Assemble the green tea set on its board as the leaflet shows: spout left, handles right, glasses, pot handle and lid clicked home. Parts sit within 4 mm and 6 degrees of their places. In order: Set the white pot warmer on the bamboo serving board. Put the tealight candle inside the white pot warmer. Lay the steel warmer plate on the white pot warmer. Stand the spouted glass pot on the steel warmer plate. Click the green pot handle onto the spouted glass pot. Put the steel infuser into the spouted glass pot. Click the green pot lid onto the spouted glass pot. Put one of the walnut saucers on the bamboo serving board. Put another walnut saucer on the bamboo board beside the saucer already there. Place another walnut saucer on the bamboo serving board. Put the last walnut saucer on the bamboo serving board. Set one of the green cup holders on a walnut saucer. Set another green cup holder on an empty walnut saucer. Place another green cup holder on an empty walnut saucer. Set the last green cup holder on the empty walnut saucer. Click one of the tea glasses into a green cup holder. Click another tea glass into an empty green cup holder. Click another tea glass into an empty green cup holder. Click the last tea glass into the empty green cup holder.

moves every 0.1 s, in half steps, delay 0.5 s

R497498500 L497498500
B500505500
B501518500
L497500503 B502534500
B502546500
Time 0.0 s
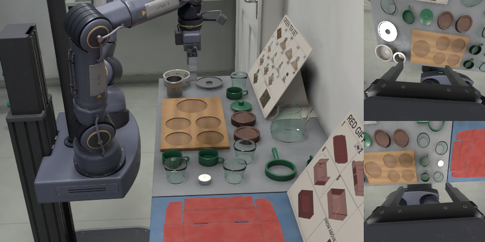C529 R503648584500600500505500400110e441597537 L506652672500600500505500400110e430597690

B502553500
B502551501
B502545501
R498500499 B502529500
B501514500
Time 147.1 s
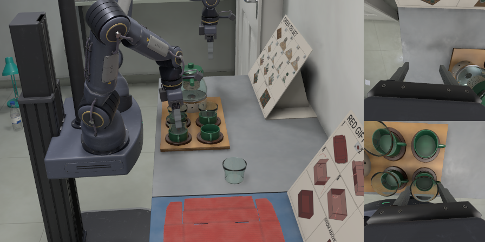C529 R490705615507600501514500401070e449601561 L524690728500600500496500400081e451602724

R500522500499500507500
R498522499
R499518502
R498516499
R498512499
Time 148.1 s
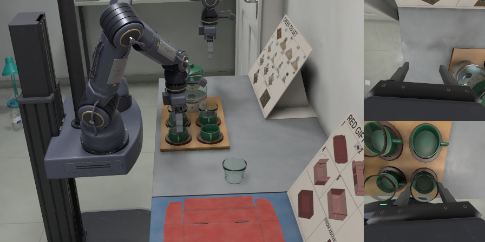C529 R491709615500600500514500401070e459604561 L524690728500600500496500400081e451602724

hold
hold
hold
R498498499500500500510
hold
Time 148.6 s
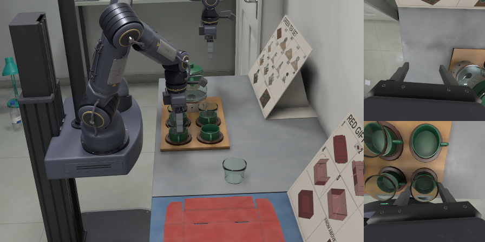C529 R491709615500600500514500401070e458604561 L524690728500600500496500400081e451602724

hold
R499500502
R499492502
R498470499
R502448491500500500510
R517444475
R533454452
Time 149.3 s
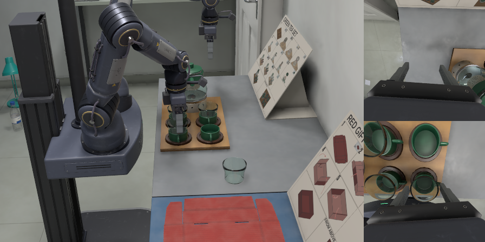C529 R491709615500600500514500401080e458604561 L524690728500600500496500400081e451602724

R553478427
R564496408
R569506399
R571508397e521518473
R573508397e530524468
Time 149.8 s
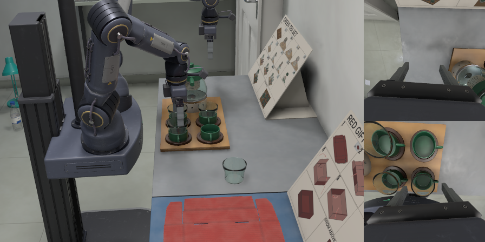C529 R493699611500600500514500401090e447601561 L524690728500600500496500400081e451602724

R573508397e533526468
R572508398e537528469
R567508404e537530469
R558508418e535530472
R546510434e531528477
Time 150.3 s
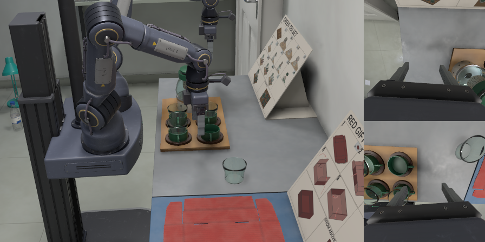C529 R511698587499600501514501401090e450604555 L524690728500600500496500400081e451602724

R530512457
R516512479
R505510494
R501506498
hold
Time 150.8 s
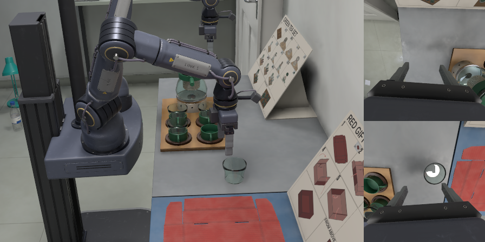C529 R529701562499600501514501401090e459612548 L524690728500600500496500400081e451602724

R498502499
hold
hold
hold
hold
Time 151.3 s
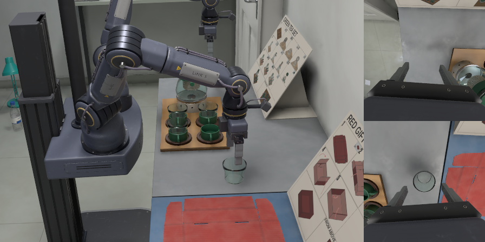C529 R532703558500600500514500401090e461614546 L524690728500600500496500400081e451602724

R499498502
R497498503
hold
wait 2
R502522501
R503544503
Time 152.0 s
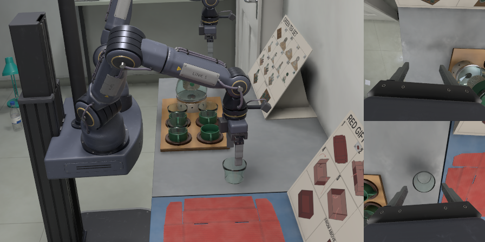C529 R532704558500600500514500401090e461614546 L524690728500600500496500400081e451602724

R500554503
R499544502
R497524500
hold
hold
R497498500500500497470
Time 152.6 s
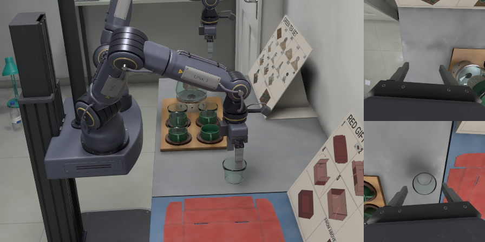C529 R533710558500600500514500401090e465616545 L524690728500600500496500400081e451602724

hold
R499498502500500500500
hold
hold
hold
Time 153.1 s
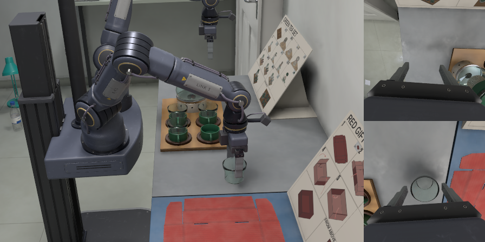C529 R533715559500600500514500401090e465617545 L524690728500600500496500400081e451602724

hold
hold
R496474510
R494450529500500497500
R485440566500500494500
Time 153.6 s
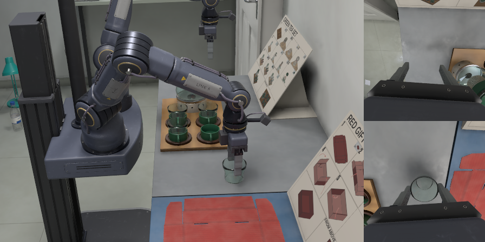C529 R533715559500600500514500401070e465617545 L524690728500600500496500400081e451602724

R479446601501500493500
R477454621501500493500e487474531
R475464629502500491500e495482527
R475472629502500491500
R475472627502500491500
R476472619502500491500
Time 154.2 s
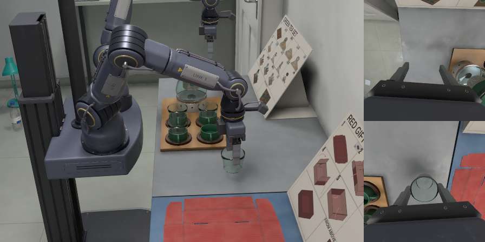C529 R531705568503600500514499401070e461611550 L524690728500600500496500400081e451602724

R478478605504500493500
R484490576
R490502545501500498500
R496506520
R496506507
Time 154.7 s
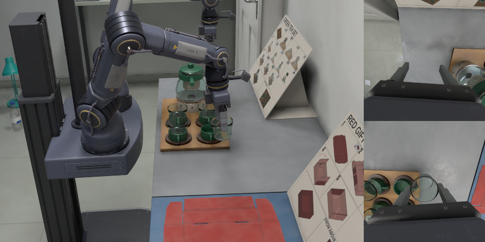C529 R525697601511599501514499401070e461606558 L524690728500600500496500400081e451602724

R497504500
R498502499
hold
hold
hold
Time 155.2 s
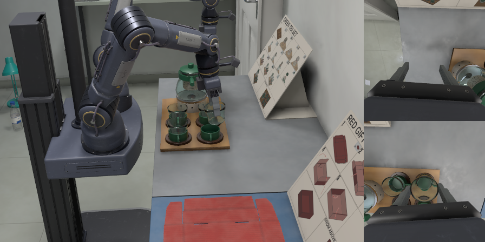C529 R522696616513599502514500401070e465606562 L524690728500600500496500400081e451602724

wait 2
R477506496500500497500
R461514493
R468518494
R487520497
R498520499
R497518500
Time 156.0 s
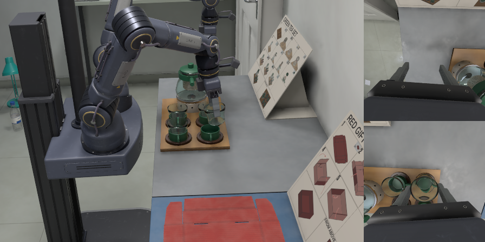C529 R521697616514599502514500401070e464606562 L524690728500600500496500400081e451602724

R496512499
R496506499
R500504500499500507500e521512494
R503508500498500514500
R503506500498500511500
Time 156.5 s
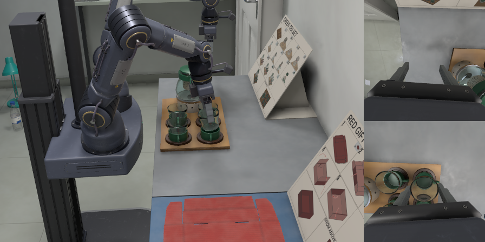C529 R517702615514599502514500401070e464606562 L524690728500600500496500400081e451602724

hold
R497498500
hold
hold
hold
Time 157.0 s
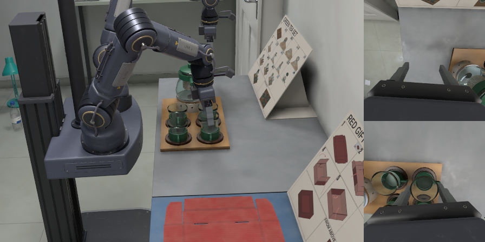C529 R517705615508600501514500401070e469609561 L524690728500600500496500400081e451602724

R500504500500500506500
R502510501499500510500
R503516500499500510500
R500520500499500507500
R498522499
R498520499
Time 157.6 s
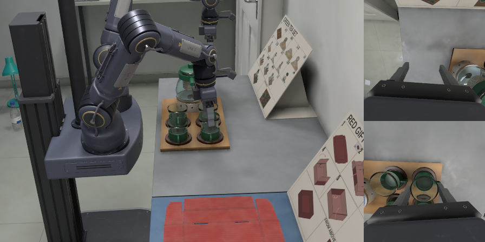C529 R517705615507600501514500401070e470609561 L524690728500600500496500400081e451602724

R498516499
hold
R498506499
R497498497
hold
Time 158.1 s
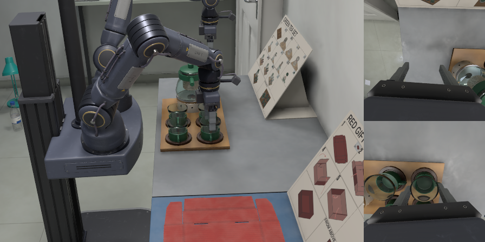C529 R518709615501600500514500401070e475612562 L524690728500600500496500400081e451602724

hold
R497498500
hold
R497498500500500500510
hold
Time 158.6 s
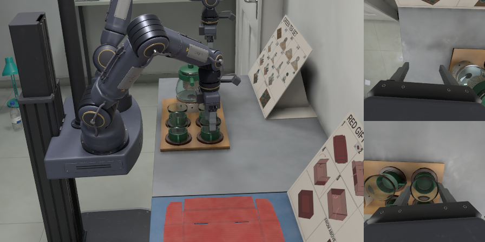C529 R518709615501600500514500401070e474612562 L524690728500600500496500400081e451602724

hold
hold
hold
hold
R498496499
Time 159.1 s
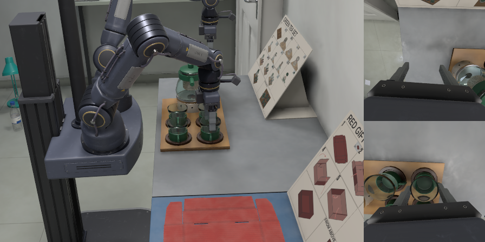C529 R517709615501600500514500401070e474612562 L524690728500600500496500400081e451602724

R498474499
R498446499
R498414499
R497388497
R489380491
R482380484e443476496
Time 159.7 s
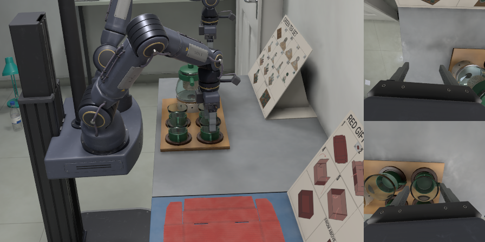C529 R517708615501600500514500401080e473611562 L524690728500600500496500400081e451602724

R473402474
R466428466
R471462469499500502500
R480490480
hold
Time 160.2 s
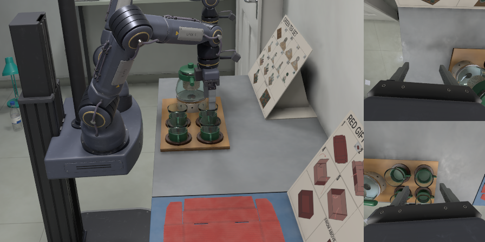C529 R516682614501600500514500401080e459604561 L524690728500600500496500400081e451602724

hold
hold
hold
hold
hold
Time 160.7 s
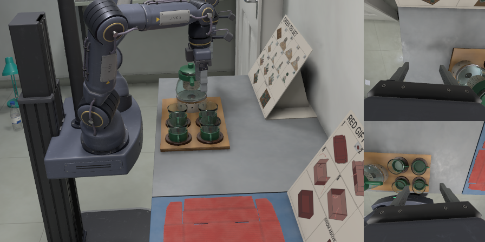C529 R510670608501600500514500401080e448600561 L524690728500600500496500400081e451602724

hold
hold
hold
hold
hold
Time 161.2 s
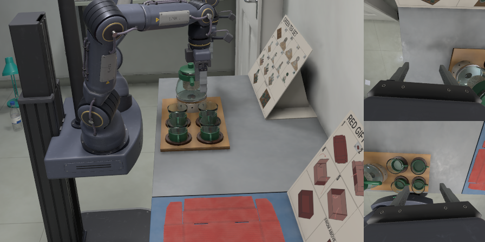C529 R510670608500600500514500401080e448600561 L524690728500600500496500400081e451602724

hold
hold
hold
hold
hold
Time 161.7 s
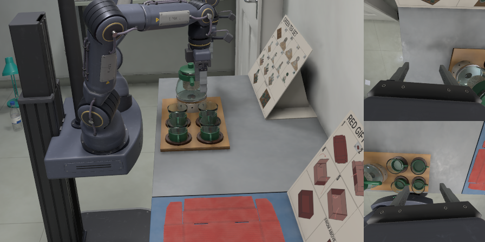C529 R510670608500600500514500401080e448600561 L524690728500600500496500400081e451602724

done
